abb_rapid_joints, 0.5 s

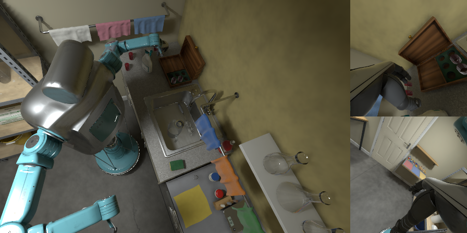R joints 115 67 -120 117 -78 115 12, 291 -402 332, 0 0 -100, -82 -58 0, 96, tips 15 -12 123, 21 106 124, 4 106 125. L joints -42 40 67 119 28 -95 38, 134 672 283, -19 7 -98, -33 -94 -1, 55, tips 15 -12 124, 21 -82 125, 4 -82 125. Torso joints 545. Base. Camera 470 -226 1278, -3 42 -91, 91 39 15
T_ROB_R: MoveAbsJ [114.9,67.3,-120.5,116.8,-77.9,114.9,12.3], vmax, fine, tool0;
T_ROB_R: g_MoveTo 96.0;
T_ROB_R: Set_thumb [15.0,-12.0,123.1];
T_ROB_R: Set_index [21.2,105.6,124.3];
T_ROB_R: Set_middle [4.1,106.3,125.3];
T_ROB_L: MoveAbsJ [-42.5,40.0,67.0,119.3,28.1,-95.4,37.9], vmax, fine, tool0;
T_ROB_L: g_MoveTo 54.7;
T_ROB_L: Set_thumb [15.3,-12.2,124.4];
T_ROB_L: Set_index [21.4,-81.8,125.4];
T_ROB_L: Set_middle [3.6,-82.0,125.5];
Set_torso [544.8];
Set_base [0.0,0.0,0.0];

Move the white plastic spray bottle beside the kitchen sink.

T_ROB_R: MoveAbsJ [114.7,67.2,-120.5,116.7,-78.1,114.7,12.3], vmax, fine, tool0;
T_ROB_L: MoveAbsJ [-49.9,32.4,82.7,123.8,36.6,-94.6,22.8], vmax, fine, tool0;
T_ROB_L: Set_thumb [15.4,-12.2,124.4];
T_ROB_L: Set_index [21.3,-81.2,125.4];
T_ROB_L: Set_middle [3.6,-82.1,125.5];
Set_torso [546.0];
Set_base [-0.1,0.0,0.0];
